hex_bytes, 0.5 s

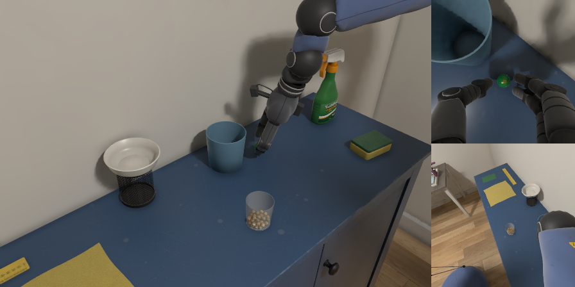R 124 604 848, -26 95 18, 29 -10 95, 40, tips 0 -32 176, 15 30 178, -15 31 178. Camera 1443, 0 59 81, 100 0 0

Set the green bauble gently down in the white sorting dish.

7FF80888D800800801F558008827E680079D7F280079A7F2
